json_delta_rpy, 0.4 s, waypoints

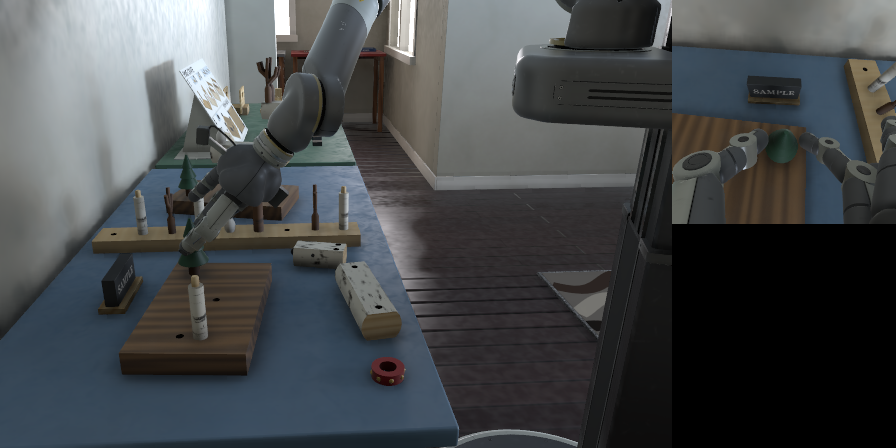R 623 199 101, 65 20 -73, 33 -94 4, 36, tips 0 -31 176, 30 114 166, 0 28 178, -30 113 165. Camera 164 927 438, 28 -89 -36, -96 -30 0

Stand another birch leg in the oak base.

{"arm": {"position": {"x": -14.0, "y": -11.0, "z": 19.0}, "thumb": {"thumb_x": 0.0, "thumb_y": 0.2, "thumb_z": 0.4}, "index": {"index_x": 0.0, "index_y": 10.0, "index_z": -9.0}, "middle": {"middle_x": 0.0, "middle_y": 0.5, "middle_z": 0.1}, "ring": {"ring_x": 0.0, "ring_y": 10.5, "ring_z": -8.1}}}
